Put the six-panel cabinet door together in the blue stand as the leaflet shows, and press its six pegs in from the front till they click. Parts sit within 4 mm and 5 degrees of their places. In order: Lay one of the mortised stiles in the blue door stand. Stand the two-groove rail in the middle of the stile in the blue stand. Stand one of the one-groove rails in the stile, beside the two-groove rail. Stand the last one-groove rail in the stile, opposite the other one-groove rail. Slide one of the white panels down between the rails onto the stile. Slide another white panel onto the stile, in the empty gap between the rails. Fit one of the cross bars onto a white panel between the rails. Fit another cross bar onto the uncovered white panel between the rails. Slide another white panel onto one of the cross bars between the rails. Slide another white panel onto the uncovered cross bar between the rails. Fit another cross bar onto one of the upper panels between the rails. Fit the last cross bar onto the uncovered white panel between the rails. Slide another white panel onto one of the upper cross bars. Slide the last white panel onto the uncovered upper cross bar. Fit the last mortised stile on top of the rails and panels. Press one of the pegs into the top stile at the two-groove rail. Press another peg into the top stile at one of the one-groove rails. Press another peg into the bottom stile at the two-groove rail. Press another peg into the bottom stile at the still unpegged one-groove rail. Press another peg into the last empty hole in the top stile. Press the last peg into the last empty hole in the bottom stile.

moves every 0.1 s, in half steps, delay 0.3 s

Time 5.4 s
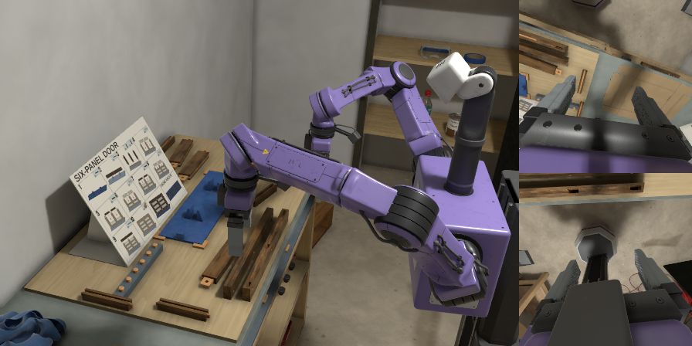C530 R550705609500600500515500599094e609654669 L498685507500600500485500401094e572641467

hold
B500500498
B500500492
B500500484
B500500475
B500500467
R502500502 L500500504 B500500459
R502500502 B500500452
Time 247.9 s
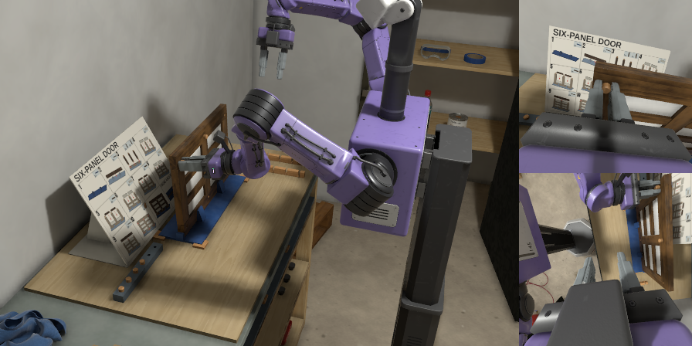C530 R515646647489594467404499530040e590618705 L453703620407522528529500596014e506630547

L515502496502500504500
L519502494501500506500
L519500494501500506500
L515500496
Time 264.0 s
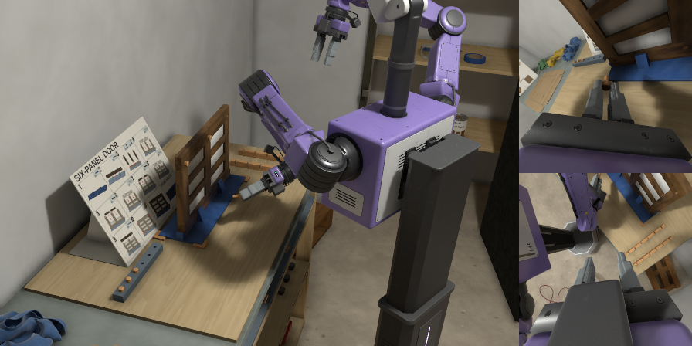C530 R554647683475594477431500573040e648618696 L496736632412536469502568573014e508647619

L425566573522534505500e456568481
L424544549514522502500e462542479
L438526531e468522480
L464510514
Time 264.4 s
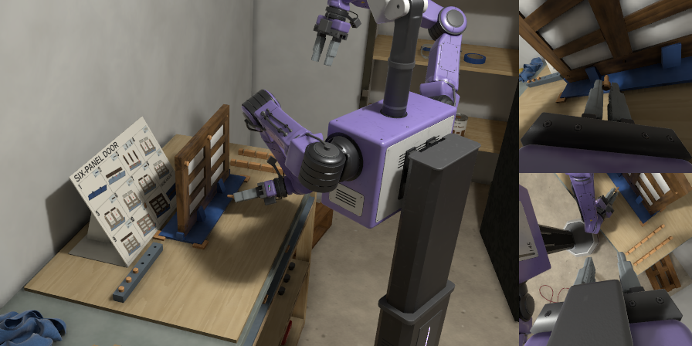C530 R554647683475594477431500573040e648619696 L489750652404529501518555582014e508663623

hold
L498500502
hold
hold
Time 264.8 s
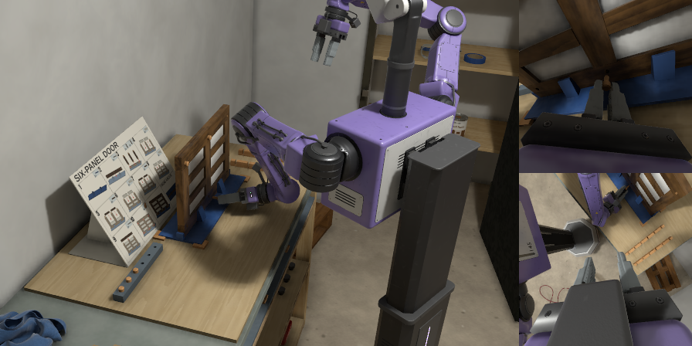C530 R553647683475594477431500573040e648619696 L477756659405527512525550583014e503669619

L496500500
L494500501
L488500503
L485500504
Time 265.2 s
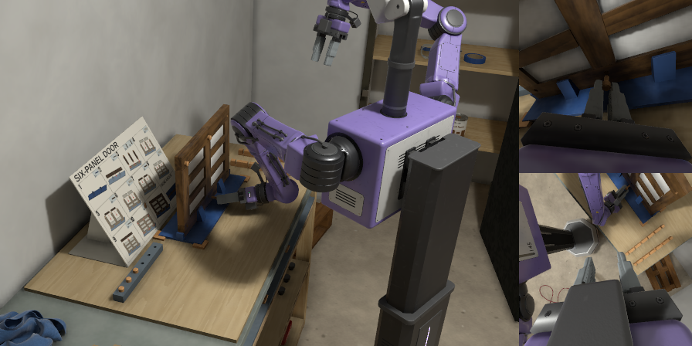C530 R554647683475594477431500573040e648619696 L477756659405528512525550583014e502669619

L483500504
L485500504500502500500
L487500505
L487500505
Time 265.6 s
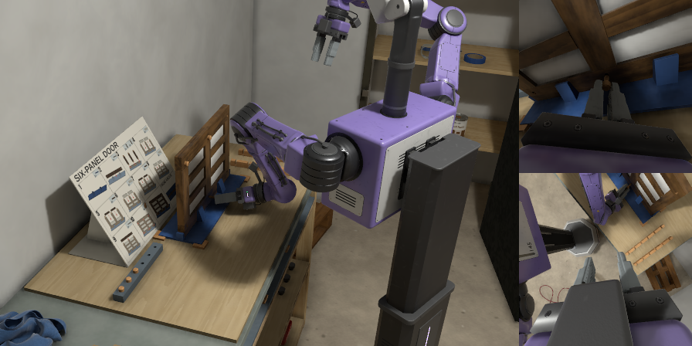C530 R554647683475594477431500573040e648619696 L475756660405527512525550583014e502669619

L485500504
L485500506
L487500505
L494500503502500500510
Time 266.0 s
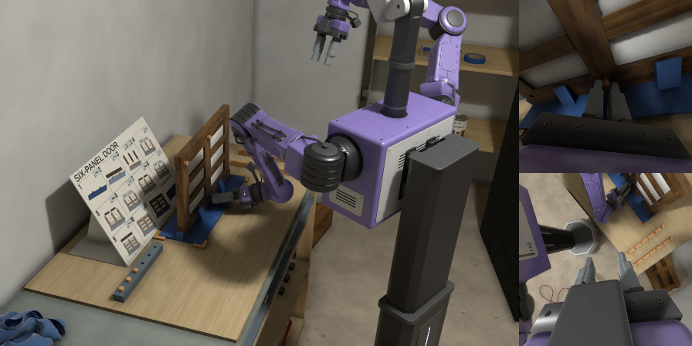C530 R554647683475594477431500573040e648619696 L473756660405527513526550583014e501669618

L496500502
hold
hold
L502500498498500500500
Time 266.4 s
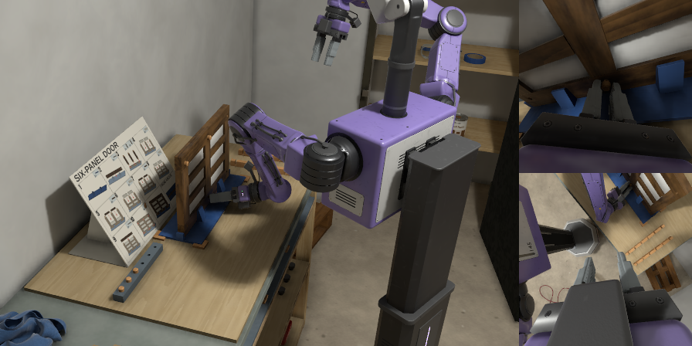C530 R554647683475594477431500573040e648619696 L471756661405527513526550583024e501669618

L506502497497500494500
L511504495496500485500
L513504494494500479500
L513504492493500477500e474482479
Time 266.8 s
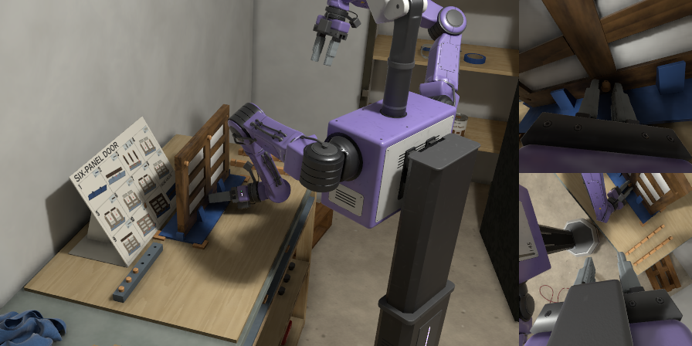C530 R554647683475594477431500573040e648619696 L471756661405527513526550583024e501669618

L513504492492500479500
L511504493494500481500
L509504495495500487500
hold
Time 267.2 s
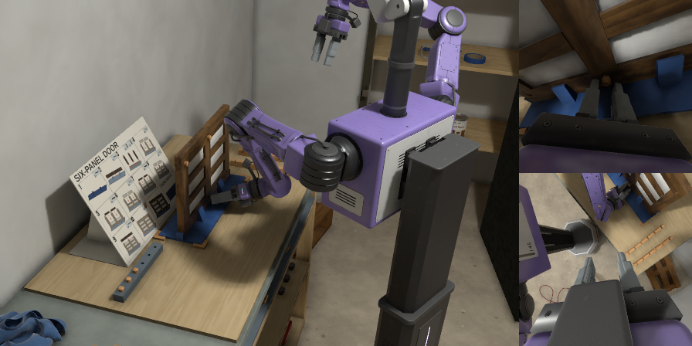C530 R554647683475594477431500573040e648618696 L473757660409539512532549581024e498665616

hold
hold
L504502498500500498477
hold
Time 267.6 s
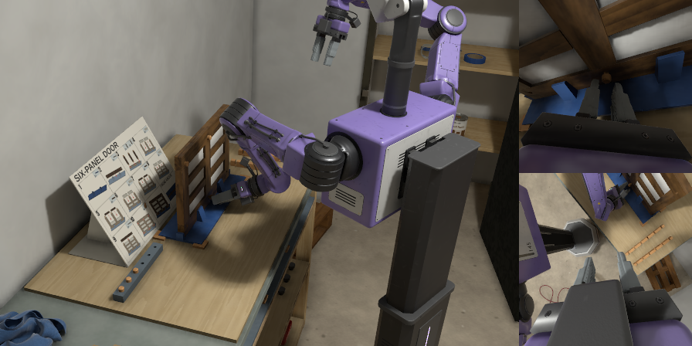C530 R553647683475594477431500573040e648618696 L474757659412546511535549580023e495663613

hold
hold
hold
hold
L496500500
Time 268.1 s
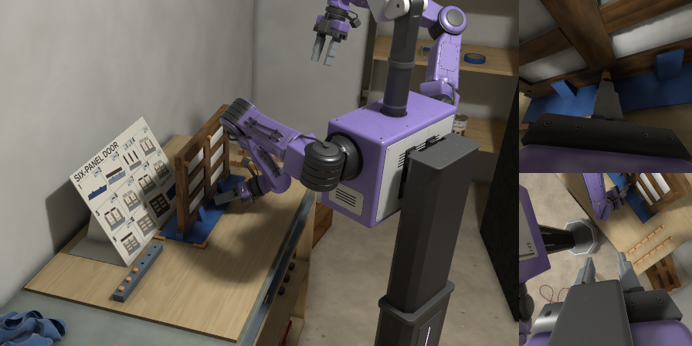C530 R554647683475594477431500573040e648618696 L475757659412546511535548580000e495663613

L490500501
L483500504
L481500506
L477500507
L473500507
L471500507
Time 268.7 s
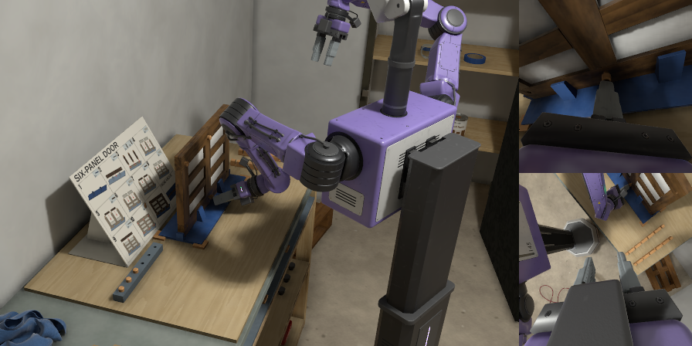C530 R554647683475594477431500573040e648618696 L474758659412547511536548580000e495663613

hold
L479500506500500502500
hold
hold
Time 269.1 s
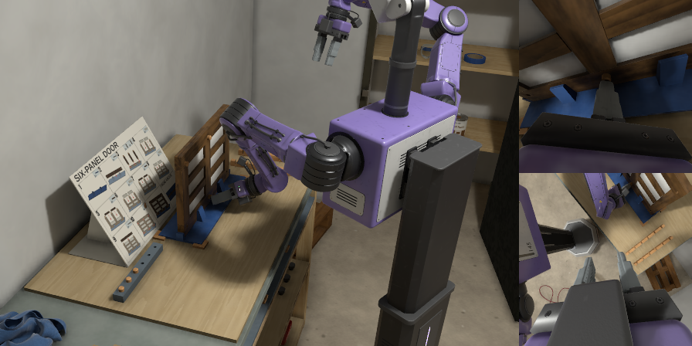C530 R554647683475594477431499573040e648618696 L473757660412547511536548580000e495663613

L498500500
L519500492e507504507
L546500483502498500500e513502512
L570498470508492501500e522500519
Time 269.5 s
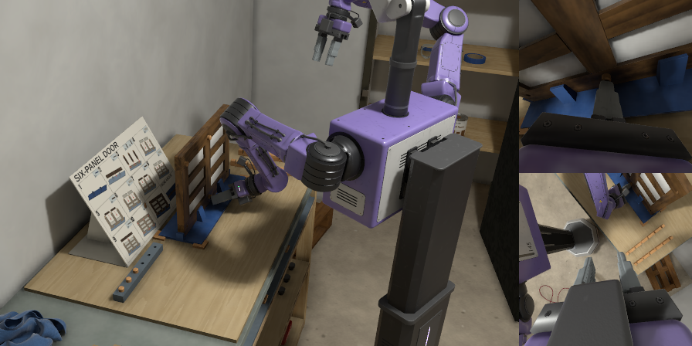C530 R555647683475594477431499573040e648618696 L473757660412547511536549580000e495663613

L578484451526478501500e529488524
L573474430544460499500e528476520
L543460411561444499500
L511452397570436501530
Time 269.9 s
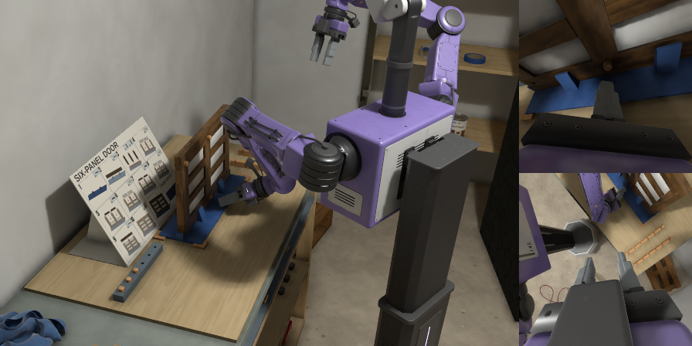C530 R553647683475594476431500573040e648618696 L481757656412546510533546582000e496663614

L484446385574432505500
L471446378576432505500e494422469
L459446376576432507500e481426453
L448448377575432509500e471428438
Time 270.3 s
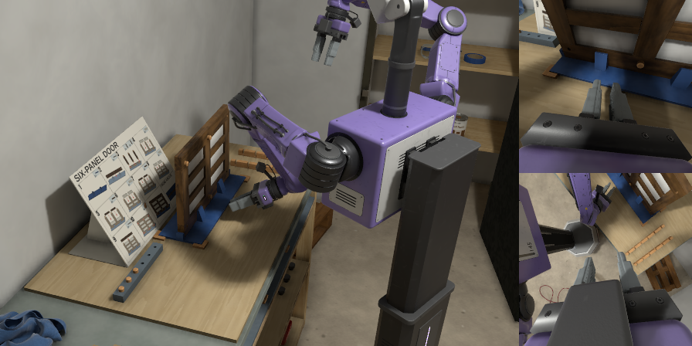C530 R554647683475594476431500573040e648619696 L488750640411545498503511599030e500656616

L442450382575432511500e470430428
L437454386577430513500e470434418
L437460390577430515500e469438408
L438464394577430515500e470446398
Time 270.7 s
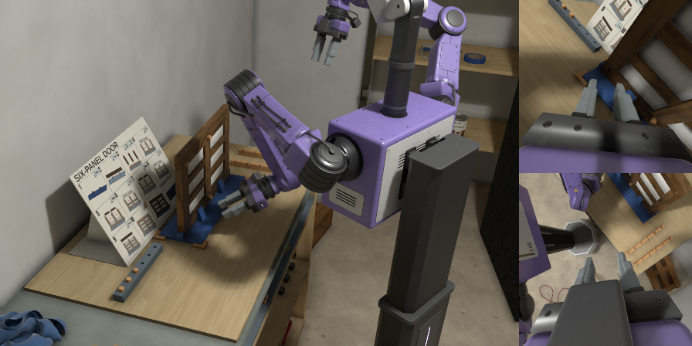C530 R554647683475594476431500573040e648619696 L481740618413546482464464586030e498642608

L440468398574432517500e473452390
L441472404574430519500e478458384
L444480411572430521500e482466383
L446484417572430521500
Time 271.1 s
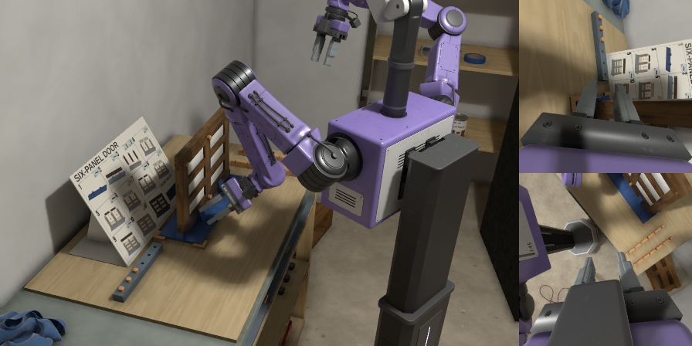C530 R554647683475594476431500573040e648619696 L469733598419550469442428538030e492630592

L449490423572430521500
L450494429570428523500e501490391
L453500438568428522500e502500400
L452506444566426522500e503506408
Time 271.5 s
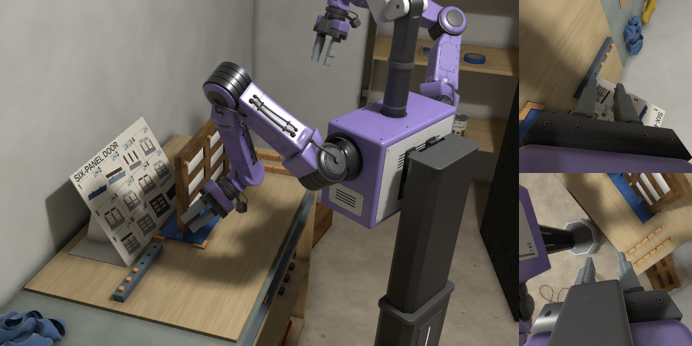C530 R553647683475594476431500573040e648619696 L459730582428557460448418476030e489624570

L453512452566426522500e504510420
L452516460564426520500e502516430
L451522470562424520500e497524441
L448528478560424519500e492532451
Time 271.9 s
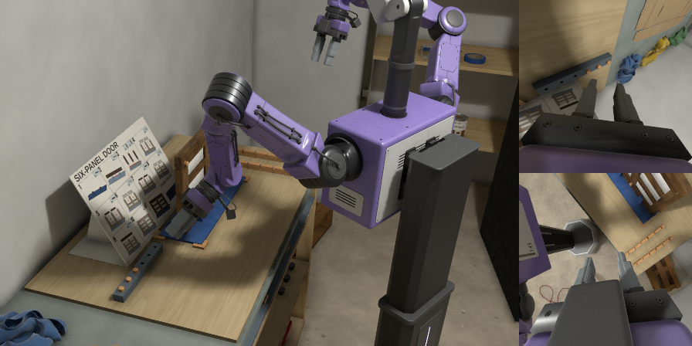C530 R554647683475594476431500573040e648619696 L450730571439566456483435426030e489623551

L446542493560422519500e480544465
L443552507556424517500e473554477
L432562516549434514500e463566493
L423566519537448511500e461570503
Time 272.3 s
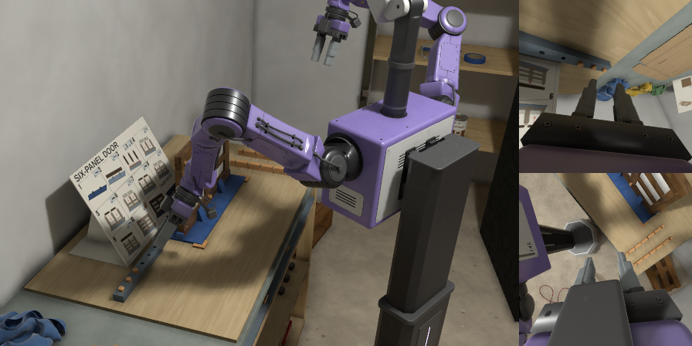C530 R554647683475594477431500573040e648619696 L441734565451576457530469410030e489627540

L438562515521470507500e466560512
L463552508510486503500e476544515
L487532505
hold
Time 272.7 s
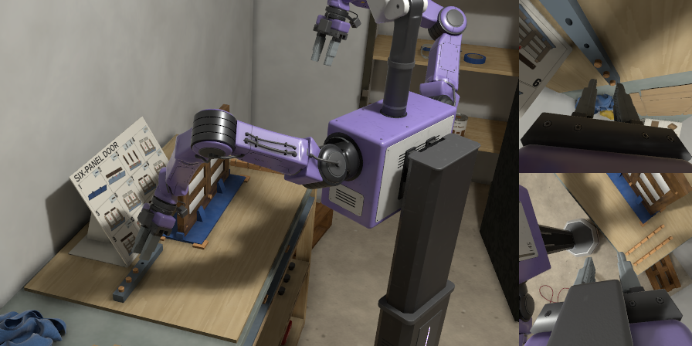C530 R554647683475594477431500573040e648618696 L429746568461584462566497425030e483638538

hold
hold
hold
hold
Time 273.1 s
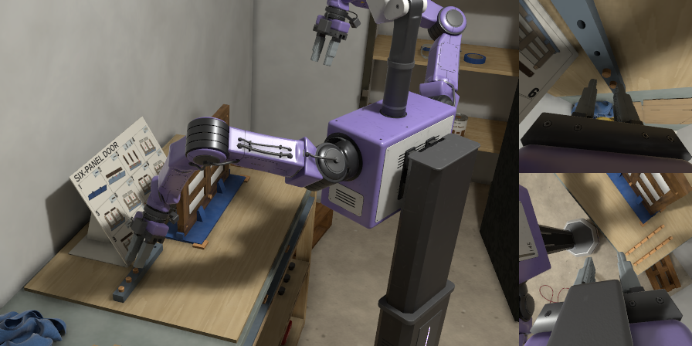C530 R553647683475594477431500573040e648619696 L426751568461584463569500428030e479644540

hold
hold
L500498502
hold
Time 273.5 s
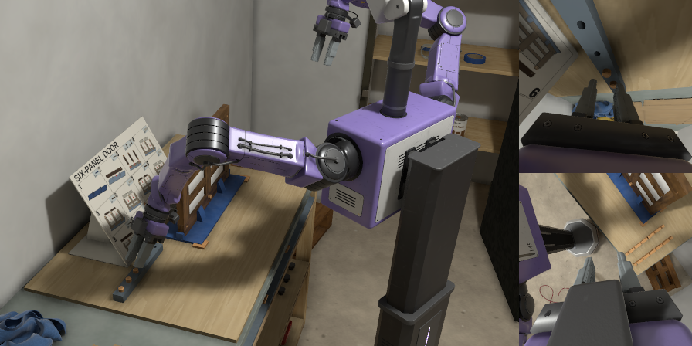C530 R553647683475594477431500573040e648619696 L426751568461584463569500427030e479644540

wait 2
L498514500502500500500
L498528498
L500534498
L500530500
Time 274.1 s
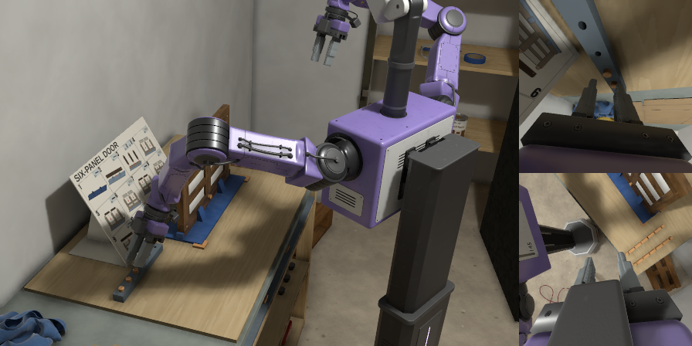C530 R553647683475594477431500573040e648619696 L426751568461584463569500427030e479644540

hold
L500508500
hold
L502500500500500500470
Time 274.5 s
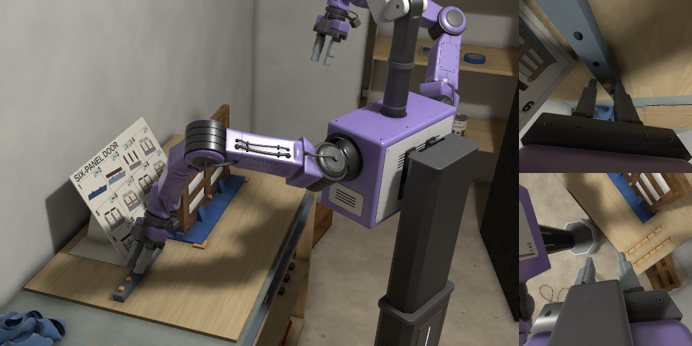C530 R553647683475594477431500573040e648619696 L426757568461585463569500427030e478647542

hold
hold
L500500500
L500496500
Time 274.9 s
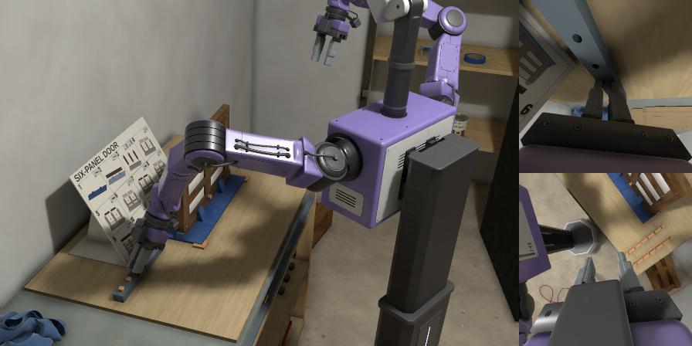C530 R554647683475594477431500573040e648619696 L426757568461585464569500427014e478647543

L500480500e506494485
L500464500
L500454500
L500456498
L500470500
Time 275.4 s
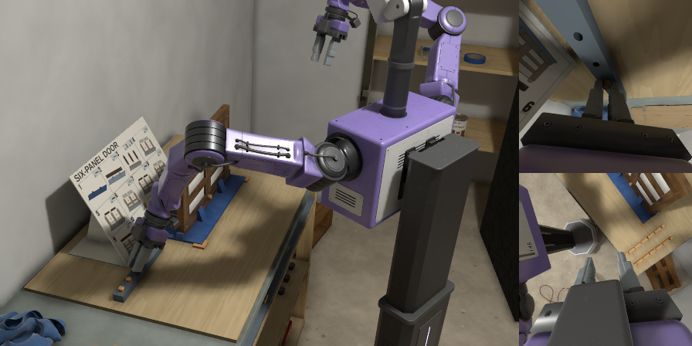C530 R553647683475594476431500573040e648619696 L426755568461585464568500427014e478647542

hold
hold
hold
hold
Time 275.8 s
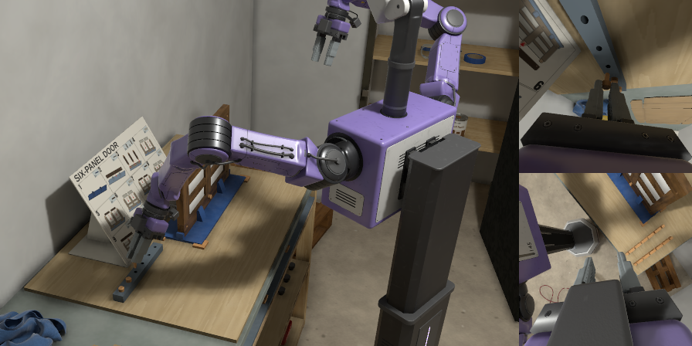C530 R554647683475594477431500573040e648619696 L426748568461585464569500427014e480643539

L522484499498504500500
L549466498494510499500e521470480
L580452504484526500500e528452487
L600450510472544501500e529440510
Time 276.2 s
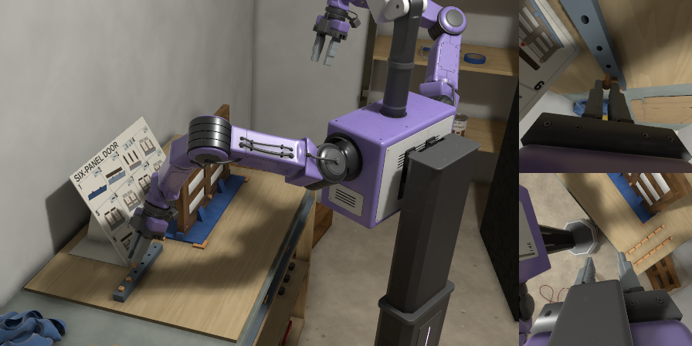C530 R553647683475594477431500573040e648619696 L426748568461585464569500427014e480643539

L602454526458564501500e519440543
L594462542448576500500e510450570
L583474560442580499500e498466598
L576484572440582499500e495480620
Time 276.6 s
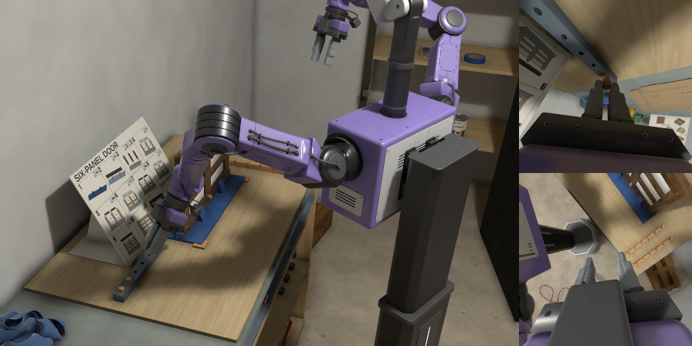C530 R554647683475594477431500573040e648619696 L440740570454580463553492416014e485635537

L572490585440580499500e497492639
L571496595438580498500e504502648
L572502603438580498500e517514655
L571506611436580500500e528522652
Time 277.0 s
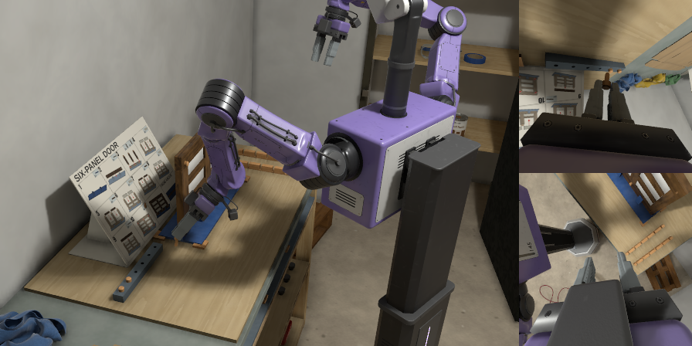C530 R553647683475594477431500573040e648619696 L455735581435567464507458409014e485628553

L570512617437578500500e539530644
L572516620437574502500e546538633
L572520622439572503500e550542617
L574522622441568505500e550544601
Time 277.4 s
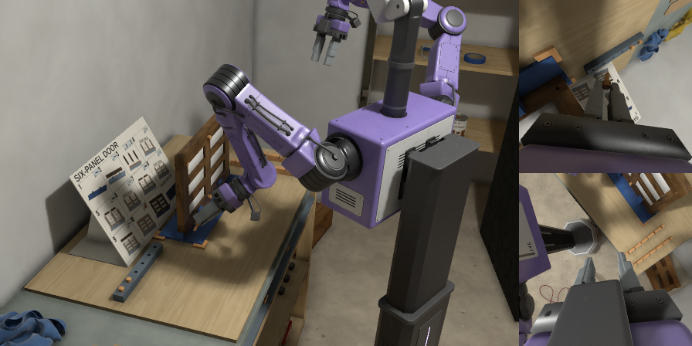C530 R554647683475594477431500573040e648618696 L468736600420555476468427440014e488629581

L574524622443566505500e550548587
L574526622447564508500e549550574
L572528624449562508500e543550562
L570530623451560508500e542554553
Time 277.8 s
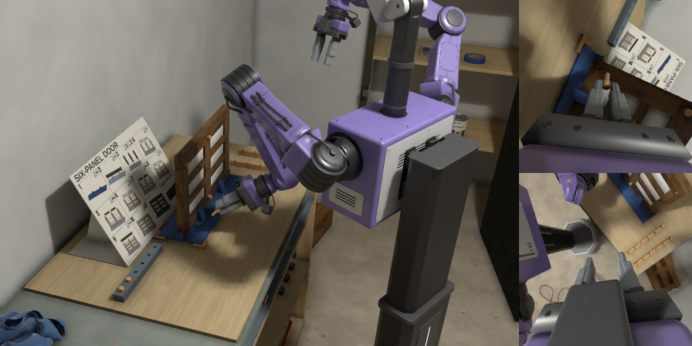C530 R554647683475594477431500573040e648618696 L481739622412547494453412491014e496637604

L567530625452558510500e535554545
L565530627456556513500e532552538
L561530628458554513500e532558534
L555530632460554513500e513566522
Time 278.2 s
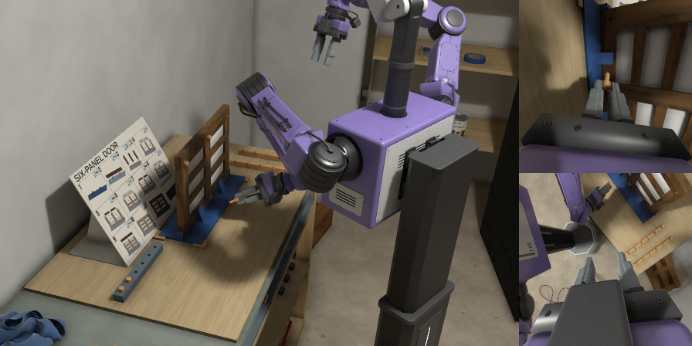C530 R554647683475594477431500573040e648619696 L494745644411545513463415537014e505646617

L544530636460552513500e501572512
L528528638464552516500e501564508
L499526637466550516500e505550507
Re498500500 L472522630468548516500e492548497
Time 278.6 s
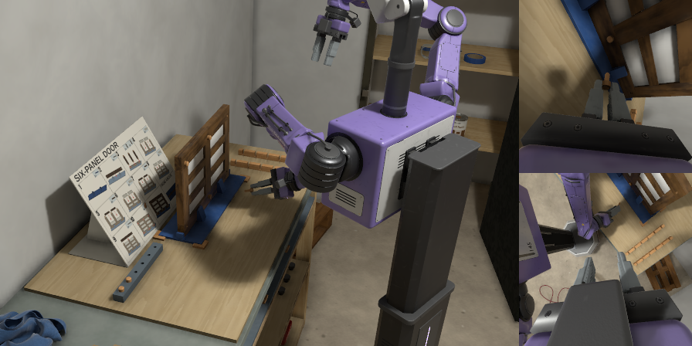C530 R554647683475594477431500573040e648618696 L506751668415544531487428568014e511657623

L438516609474538513500e477534487
L411508584485526510500e472524484
L409502555493516505500
L423498533
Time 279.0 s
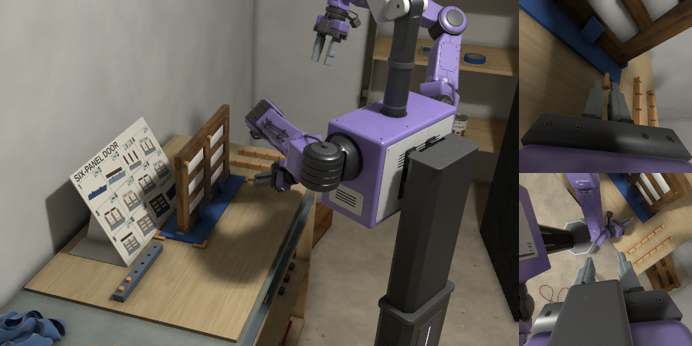C530 R554647683475594477431500573040e648618696 L506756692422544544516445582014e512669625

L454498517
hold
L492498501
hold
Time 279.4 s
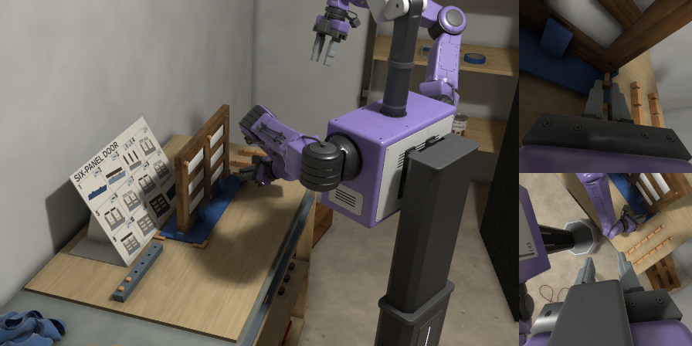C530 R553647683475594477431500573040e648618696 L492757702425544549525450583014e508672623

hold
hold
hold
L492500503
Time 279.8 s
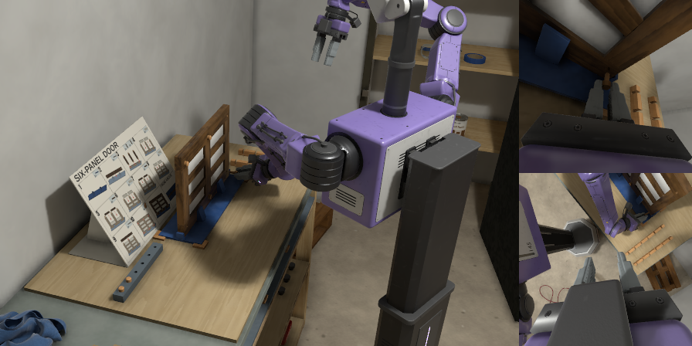C530 R554647683475594477431500573040e648618696 L491756703425544550525450583014e507671622

L483500504500498502500
L481500506
L483500504
L485498504
L485500504
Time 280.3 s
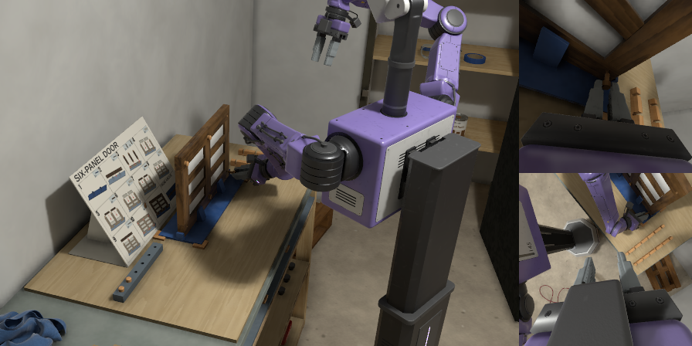C530 R554647683475594477431500573040e648618696 L489756703425544549525450583014e507672622

L483500504
L483500504
L485500504
L492500501500500500510
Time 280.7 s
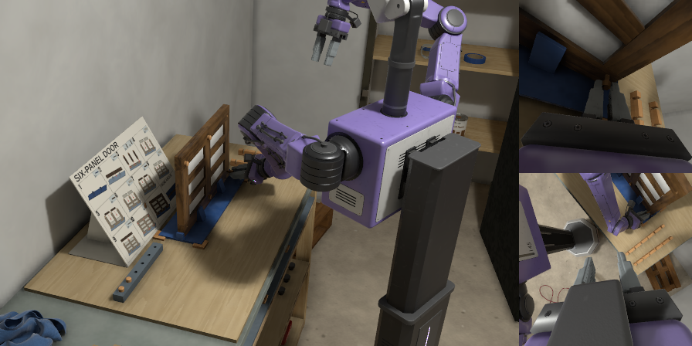C530 R554647683475594477431500573040e648618696 L487756704425544549525450583014e507672622

hold
hold
L500500500
L502500500500500498500
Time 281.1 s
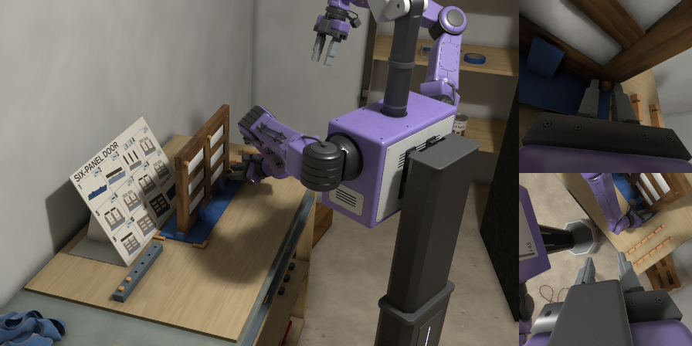C530 R554647683475594477431500573040e648618696 L485756704425544549525450583024e507672622

L506500499497500490500
L510502497494500481500e481484488
L512502497491500473500e476480485
L514502498491500471500e478482485
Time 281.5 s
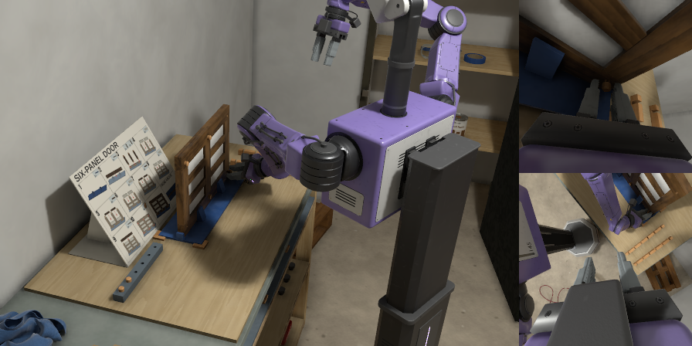C530 R554647683475594477431500573040e648618696 L485756704425544549525450583024e507672622

L516500500491500471500e480482485
L516502498491500475500
L510500499494500483500
hold
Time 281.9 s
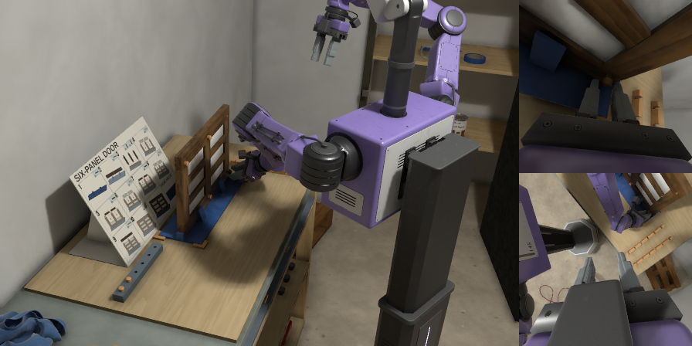C530 R553647683475594477431500573040e648618696 L487757704433558546516451585024e503669620

hold
hold
hold
hold
